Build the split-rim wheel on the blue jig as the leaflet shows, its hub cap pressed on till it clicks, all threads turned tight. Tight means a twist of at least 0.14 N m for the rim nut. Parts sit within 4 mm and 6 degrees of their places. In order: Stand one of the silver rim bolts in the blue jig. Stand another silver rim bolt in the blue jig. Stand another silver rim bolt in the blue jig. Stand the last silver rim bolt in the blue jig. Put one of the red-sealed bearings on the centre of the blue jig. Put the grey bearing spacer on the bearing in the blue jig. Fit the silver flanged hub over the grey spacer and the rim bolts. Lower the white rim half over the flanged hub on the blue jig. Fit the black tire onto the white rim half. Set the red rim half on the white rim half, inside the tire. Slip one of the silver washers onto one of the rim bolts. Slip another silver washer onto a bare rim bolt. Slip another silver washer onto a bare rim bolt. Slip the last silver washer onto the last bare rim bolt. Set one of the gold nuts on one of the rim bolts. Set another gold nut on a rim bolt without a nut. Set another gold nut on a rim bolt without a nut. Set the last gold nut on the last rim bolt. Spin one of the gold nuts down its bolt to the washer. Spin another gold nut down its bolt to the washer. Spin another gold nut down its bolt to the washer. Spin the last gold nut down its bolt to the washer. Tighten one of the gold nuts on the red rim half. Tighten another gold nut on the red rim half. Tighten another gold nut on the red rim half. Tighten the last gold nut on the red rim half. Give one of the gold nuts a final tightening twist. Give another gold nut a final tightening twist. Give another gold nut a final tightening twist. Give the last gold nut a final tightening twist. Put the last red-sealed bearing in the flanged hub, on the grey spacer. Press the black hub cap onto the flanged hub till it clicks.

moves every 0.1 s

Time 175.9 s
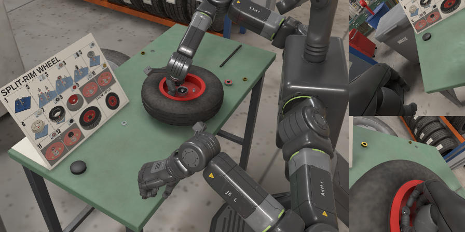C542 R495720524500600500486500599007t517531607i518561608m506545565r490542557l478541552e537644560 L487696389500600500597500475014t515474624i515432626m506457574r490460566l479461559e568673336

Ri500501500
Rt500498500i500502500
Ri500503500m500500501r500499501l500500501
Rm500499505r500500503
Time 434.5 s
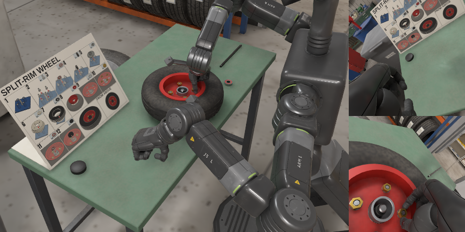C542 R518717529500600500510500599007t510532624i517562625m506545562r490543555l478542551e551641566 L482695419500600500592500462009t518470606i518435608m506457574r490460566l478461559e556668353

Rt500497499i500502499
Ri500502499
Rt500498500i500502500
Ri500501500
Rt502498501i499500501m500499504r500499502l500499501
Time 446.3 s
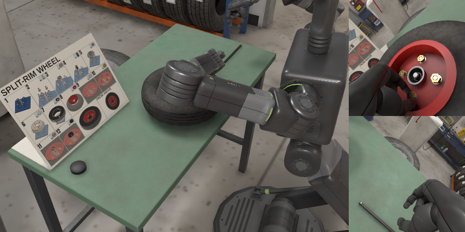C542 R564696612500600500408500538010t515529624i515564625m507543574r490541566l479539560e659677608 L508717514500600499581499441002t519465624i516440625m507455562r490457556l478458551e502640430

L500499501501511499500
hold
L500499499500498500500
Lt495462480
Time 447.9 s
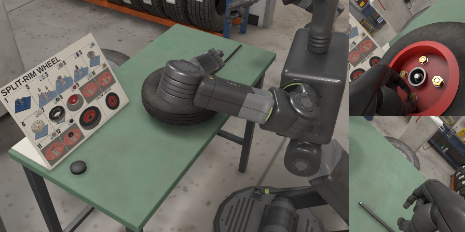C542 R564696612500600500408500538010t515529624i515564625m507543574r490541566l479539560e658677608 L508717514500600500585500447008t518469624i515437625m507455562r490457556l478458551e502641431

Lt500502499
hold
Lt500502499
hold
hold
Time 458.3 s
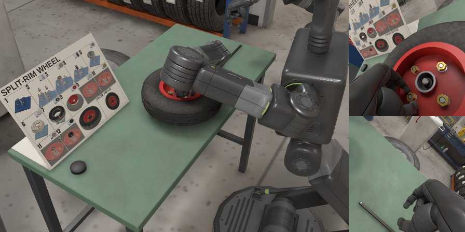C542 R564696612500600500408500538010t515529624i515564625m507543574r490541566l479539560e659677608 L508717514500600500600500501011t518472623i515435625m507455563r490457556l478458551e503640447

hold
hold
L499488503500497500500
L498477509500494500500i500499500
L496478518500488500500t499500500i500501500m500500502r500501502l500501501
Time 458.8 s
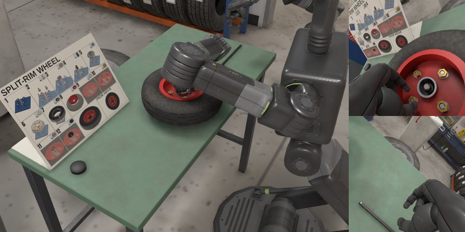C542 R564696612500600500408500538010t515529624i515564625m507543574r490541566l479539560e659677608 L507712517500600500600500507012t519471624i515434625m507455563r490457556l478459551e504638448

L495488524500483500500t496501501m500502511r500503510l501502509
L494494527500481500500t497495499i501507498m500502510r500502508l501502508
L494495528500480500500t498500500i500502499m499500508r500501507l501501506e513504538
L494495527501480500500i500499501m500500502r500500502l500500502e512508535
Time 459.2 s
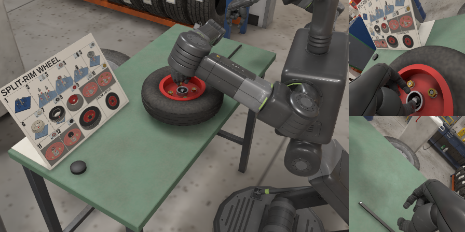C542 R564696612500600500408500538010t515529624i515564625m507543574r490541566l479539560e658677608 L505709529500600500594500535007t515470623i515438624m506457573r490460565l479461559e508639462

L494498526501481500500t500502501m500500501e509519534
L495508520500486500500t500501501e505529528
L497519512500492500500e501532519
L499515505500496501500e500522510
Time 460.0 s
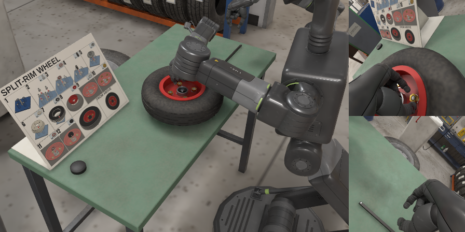C542 R564696612500600500408500538010t515529624i515564625m507543574r490541566l479539560e659676608 L503714537500600500586500551010t515472625i515435626m507457574r490460566l479461560e510652474

L500503499501499500500
L501507498501498500500e499509502
L501508498e498513501
L500506499e499511502
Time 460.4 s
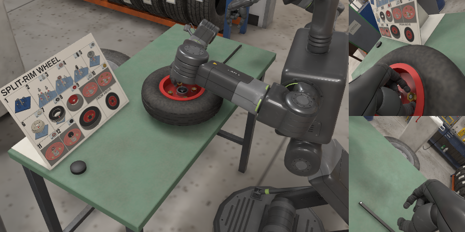C542 R564696612500600500408500538010t515529624i515564625m507543574r490541566l479539560e659677608 L503717537500600501585500553010t515472625i515435626m507457574r490460566l479461560e510655474

L500503499e500507502
hold
Li500499500
Lt500496500i500504500
Lt500494500i500506500
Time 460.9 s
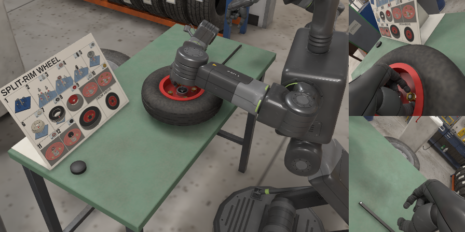C542 R564696612500600500408500538010t515529624i515564625m507543574r490541566l479539560e659677608 L503717537500600501585500553009t515471625i515436626m507457574r490460566l479461560e509656474

L500501499500500499500i501506500
Lt500500499i501508500
Lt500491497i501509497
Lt502475491i504523490m500500498r500500498l500500498
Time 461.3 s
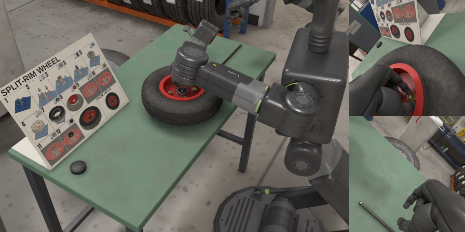C542 R564696612500600500408500538010t515529624i515564625m507543574r490541566l479539560e659677608 L503717536500600500585500553005t515469624i515441627m506457574r490460566l479461560e509656474

Lt505462482i508535479m500500497r500500497l501500497
L501501499t506458479i509538477m500500497r500500497
Lm500500497r500500497l501499497
Li508537477m500500497r500500497
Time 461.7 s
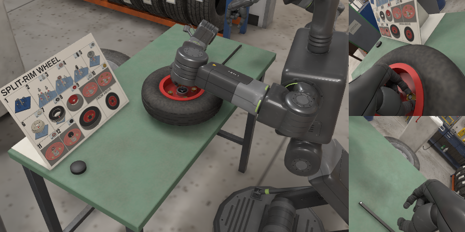C542 R564696612500600500408500538010t515529624i515564625m507543574r490541566l479539560e659677608 L503717536500600500585500553003t515467624i516442625m507457570r490460562l479461556e509656474

Lt505459478m500500497r500500497l500500498
Lm500500497r500500497l500500498
hold
Lt506460479m500500497r500499498l500499498
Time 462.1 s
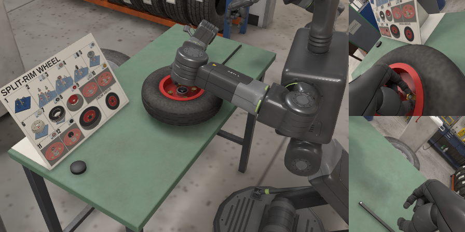C542 R564696612500600500408500538010t515529624i515564625m507543574r490541566l479539560e659677608 L503717537500600501585500553002t515467624i516442626m507456567r490460559l479460553e509656474

L501501499500504500500
L501501499500511500500m500500497r500499498l500499498e496504494
L500501499500516500500
L500501499500518499500
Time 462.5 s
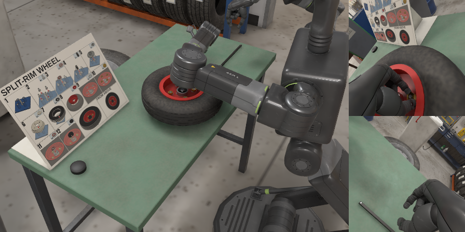C542 R564696612500600500408500538010t515529624i515564625m507543574r490541566l479539560e659677608 L503717536500600500591500542002t516467624i516442626m507456564r490459557l478459551e508657471

L500501499500519500500m500499499r499498499
L500501499500518500500
L500501499500518500500
L500501499500519499500
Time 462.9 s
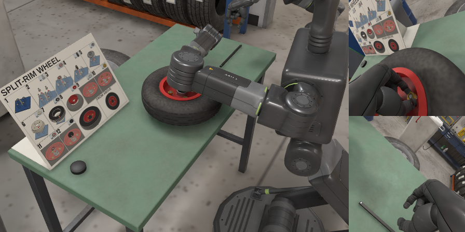C542 R564696612500600500408500538010t515529624i515564625m507543574r490541566l479539560e659677608 L503717536500600500598500518003t518466624i516442626m507455563r490457556l478459551e505656466

L500501499501519499500
L500501500501519500500t501460479l500499500
L500501500500518500500
L500501500500518500500
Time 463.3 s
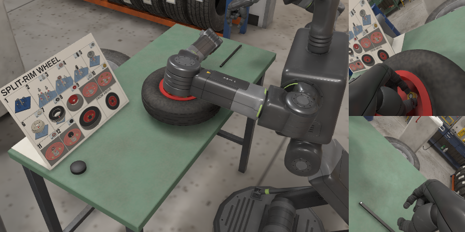C542 R564696612500600500408500538010t515529624i515564625m507543574r490541566l479539560e659677608 L503717536500600500600500492003t520466624i516442625m507455563r490457556l478458551e503655460

L500501500500519500500
L500501500500519500500t499461479i508538477
L500501500500516499500
L500501500501511499500
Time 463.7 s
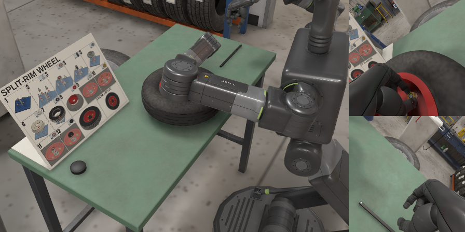C542 R564696612500600500408500538010t515529624i515564625m507543574r490541566l479539560e659677608 L503717536500600500595500468003t520466624i516442626m507455563r490457556l478458551e501655454

L501501500501508500500
L501501500500507500500t497461479i508539476
L500501501500507500500
L500501501500507499500
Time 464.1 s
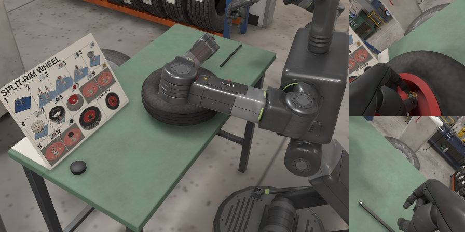C542 R564696612500600500408500538010t515529624i515564625m507543574r490541566l479539560e659677608 L503717536500600500592500460002t521466624i516441626m507455563r490457556l478458551e500656451

L500501500500507499500
L500501500500507500500
L501501500500507500500t495461479i508540475
L501501500500507500500
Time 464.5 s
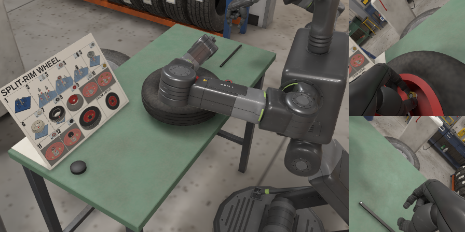C542 R564696612500600500408500538010t515529624i515564625m507543574r490541566l479539560e659677608 L503717536500600500587500452002t521466624i516441626m507455563r490457556l478458551e500656449

L500501501500507499500
L500501500500507499500
L501501500501507500500
L501501500501507500500
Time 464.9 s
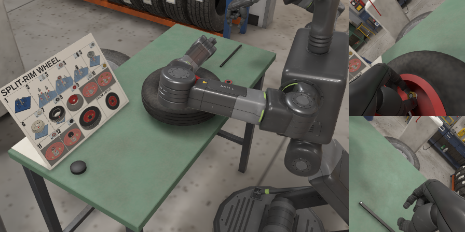C542 R564696612500600500408500538010t515529624i515564625m507543574r490541566l479539560e659677608 L503717536500600501583501444003t520466624i516441626m507455563r490457556l478458551e499656447

L501501500500507499500t494461480
L501501501500507499500
L501501501500507500500
L500499499500499500500
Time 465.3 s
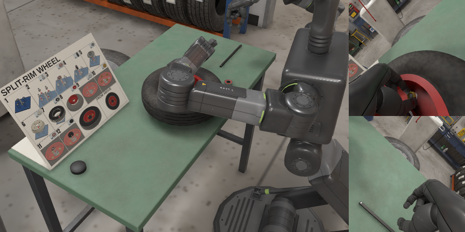C542 R564696612500600500408500538010t515529624i515564625m507543574r490541566l479539560e659677608 L503717536500600501578501438003t520466624i516441626m507455563r490457556l478458551e499657445

Lt493461479
hold
hold
hold
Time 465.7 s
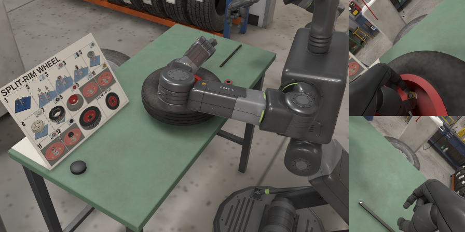C542 R564696612500600499408500538010t515529624i515564625m507543574r490541566l479539560e659677608 L503717536500600501580501441003t518466624i516441626m507455563r490457556l478458551e499657446

L499500500500505500500
L499500501499510500500
hold
Lt493462480i508541474
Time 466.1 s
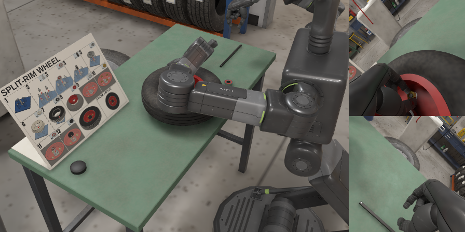C542 R564695612500600500408500538010t515529624i515564625m507543574r490541566l479539560e659677608 L503717536500600500576501435002t519466624i516441626m507455563r490457556l478458551e499657444

hold
hold
hold
L499500501499495500500
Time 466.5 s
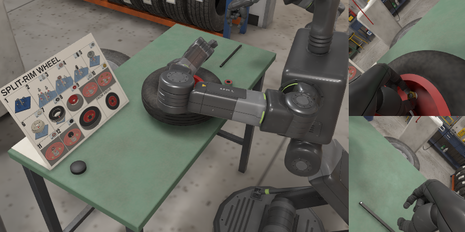C542 R564696612500600500408500538010t515529624i515564625m507543574r490541566l479539560e659677608 L503717536500600501576501435003t518466624i516441626m507455563r490457556l478458551e499657444

L499500501499488500500t498471487i506533482
L499500500499490499500t497489497i502512496
Lt502500500i500499500
Lt501501500i499498500
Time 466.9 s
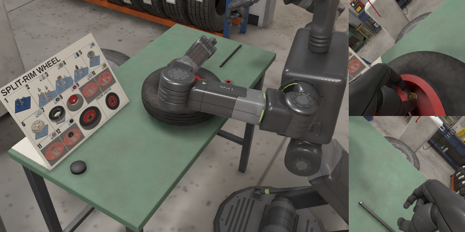C542 R564696612500600500408500538010t515529624i515564625m507543574r490541566l479539560e659677608 L503717537500600500583500444005t517468625i516440626m507455563r490457556l478458551e499657447

L499501499500500500500t501501500i500498500
L499501500t501501499i500497499
Lt500504499i500494499m500500502r500501501l500501501
Lt498504500i499494500r500501502l501502504
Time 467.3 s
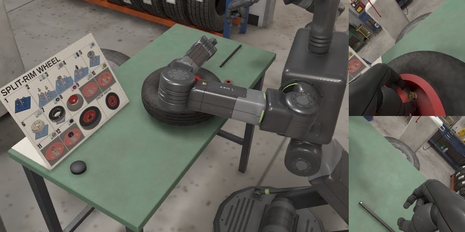C542 R564696612500600500408500538010t515529624i515564625m507543574r490541566l479539560e659677608 L503717536499600501583501444007t518470624i515439625m507455563r490457556l478458551e499657447

Lt497502500i499494500m500501507r500502506l500501503
L497500501499500499500m500501504r500501504l501502505
Li499494500m500502505r501503504l500500503
Lt499499500m499501504r500502503l500500503
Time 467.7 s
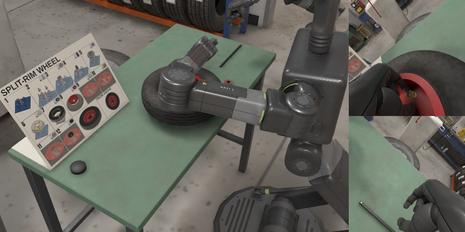C542 R564696612500600500408500538010t515529624i515564625m507543574r490541566l479539560e659677608 L504717536499600501583501444010t516472624i515437625m507457569r490460562l478460556e499657447

Lr500501503l500500502
Li500494500m500500502
Lm500499502
Lr500499501l501500501
L496498502499499499500r500499501
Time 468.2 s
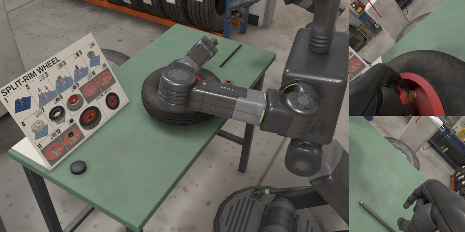C542 R564695612500600500408500538010t515529624i515564625m507543574r490541566l479539560e659677608 L504717536499600501583501444009t515471624i515436625m506457573r490461565l478460559e499657447

L497493502499498499500i499494500m500499501r500499501
L497491503499494499500l500501501e503490508
L497493502500488499500i499494501
L498497501500483499500i499493501
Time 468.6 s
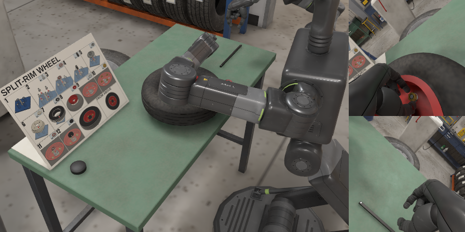C542 R564696612500600500408500538010t515529624i515564625m507543574r490541566l479539560e659677608 L503715537500600501589500455010t515471624i515436625m506456574r490460566l478461560e500655449

L498498500500481500500
L498499500499481500500i499494501
L498499499499480500500
L499499499500480500500
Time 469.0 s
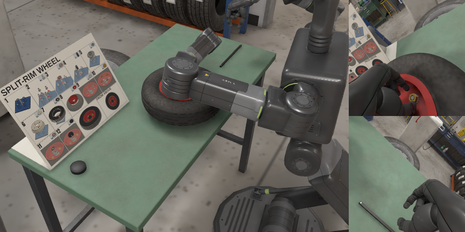C542 R564696612500600500408500538010t515529624i515564625m507543574r490541566l479539560e659677608 L503715537500600500598500481012t515471624i514430626m506456574r490460566l478461560e502655456

L500498499500480500500i500498501
L500498499500480500500i501504500e507499518
L500498499500481500500i501506499
L501498498500481500500
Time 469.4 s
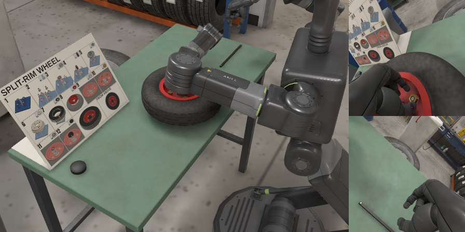C542 R564696612500600500408500538010t515529624i515564625m507543574r490541566l479539560e659676608 L503715537500600500600500509011t515471624i515434625m506456574r490460566l478461560e504655463

L501499498500481500500e508499518
L500499499500481500500
L500498499500481500500e509498518
L501498499500480500500
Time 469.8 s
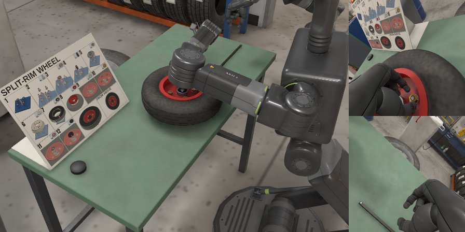C542 R564696612500600500408500538010t515529624i515564625m507543574r490541566l479539560e659677608 L503714537500600500594500533010t515471624i515435625m506456574r490460566l478461560e507655469

L500498498500481500500
L500500499500483500500
L500499499500486500500
L501499499500491500500
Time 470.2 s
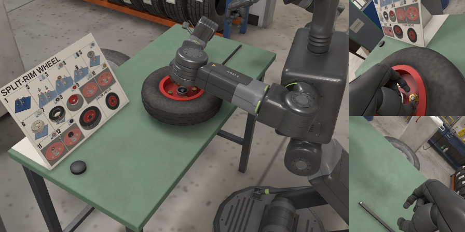C542 R564696612500600500408500538010t515529624i515564625m507543574r490541566l479539560e659676608 L503714537500600500582500557010t515471624i515435625m506456574r490460566l478461560e510657474

L500499498500496500500
hold
hold
hold
L501502499500502500500t500501500
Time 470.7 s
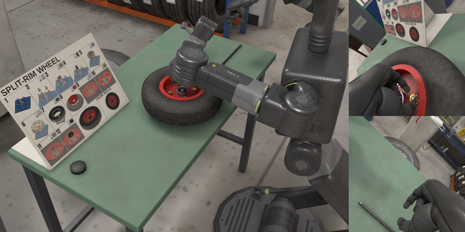C542 R564696612500600500408500538010t515529624i515564625m507543574r490541566l479539560e659676608 L503714536500600500581500559010t515471624i515435625m506456574r490460566l478461560e510657474

L501506500500503500500
L500508499
L500507499
L500504499
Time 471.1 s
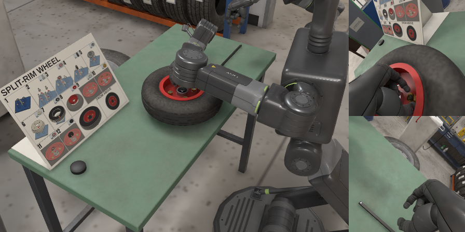C542 R564696612500600500408500538010t515529624i515564625m507543574r490541566l479539560e659676608 L503717537500600500582500557011t515472624i515435625m506456574r490460566l478461560e509659474

hold
hold
Lt500498500i500501500
Lt500496500i500504500
Lt500496500
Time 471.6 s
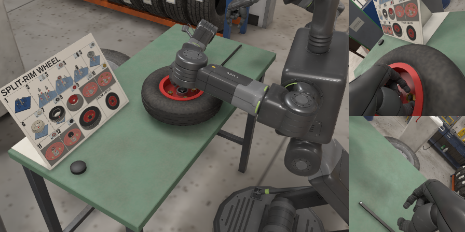C542 R564696612500600500408500538010t515529624i515564625m507543574r490541566l479539560e659676608 L503717537500600500582500557009t515470624i515436625m506456574r490460566l478461560e510659474

Lt500499500i500504500
Lt500501500i500504500
Li500504500
Li501505500
Lt500493498i501507498l501500499
Lt502477492i504521491m500500497r500499498l501500498
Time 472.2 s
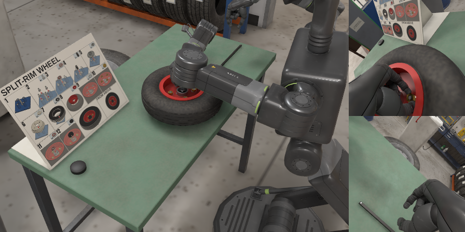C542 R564696612500600500408500538010t515529624i515564625m507543574r490541566l479539560e659677608 L503717537500600500582500557005t515470624i516442625m506456574r490460566l479461560e510659474

Lt504464484i507533481r500500497l501500497
Lt505461481i507536478m500500497r500500497
Li507536478m500500497r500500497l501500497
Lm500500497r500500497
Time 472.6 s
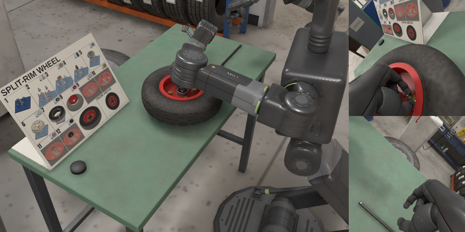C542 R564696612500600500408500538010t515529624i515564625m507543574r490541566l479539560e659677608 L503718537500600500582500557003t515468624i516443625m506456570r490460562l479461556e510659474

Lm500500497r500500497l500500498
Lm500500497r500500497l500500498
hold
L501500499500502500500m500500497r500499498l500499498
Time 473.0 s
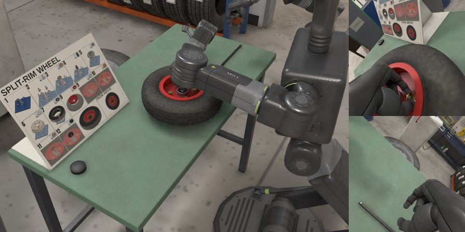C542 R564696612500600500408500538010t515529624i515564625m507543574r490541566l479539560e659677608 L503718537500600500582500557003t515468624i516443625m507456567r490460559l479461554e510659474

L501500499500506500500
L501500499500511500500m500500497r500499498
L500500499500514500500m500499498l500499499
L500500499501514500500e496494492
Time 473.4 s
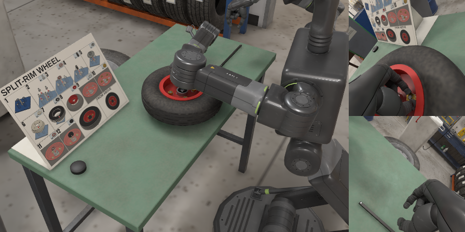C542 R564696612500600500408500538010t515529624i515564625m507543574r490541566l479539560e659677608 L503718536500600500589500546003t517468624i516443625m507455564r491459557l479460552e508658472

L500500499501514500500r499499499l500499499
L500500499500514500500
L500500500500515499500
L500500500500514499500
